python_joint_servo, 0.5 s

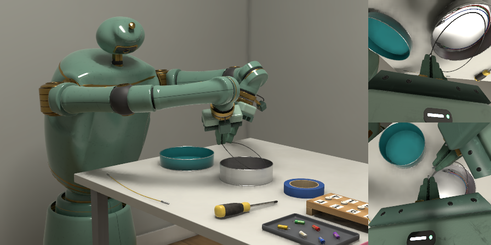R joints 116 3 -83 35 -100 125 32, 640 -4 121, -39 45 -80, 64 76 12, 4. L joints 118 18 -85 65 150 -112 -29, 628 48 114, -20 -34 -92, 90 -42 -4, 4. Torso joints 112. Camera 1760 -1430 524, -65 73 -19, 75 66 -1
right.servo_j([2.024, 0.048, -1.454, 0.618, -1.754, 2.190, 0.566])
right.gripper.move(0.004)
left.servo_j([2.052, 0.310, -1.477, 1.139, 2.622, -1.947, -0.497])
left.gripper.move(0.004)
torso.move(0.112)

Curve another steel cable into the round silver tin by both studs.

right.servo_j([1.906, 0.147, -1.357, 0.816, -1.747, 1.964, 0.875])
right.gripper.move(0.000)
left.servo_j([1.975, 0.349, -1.481, 1.211, 2.471, -1.789, -0.432])
left.gripper.move(0.000)
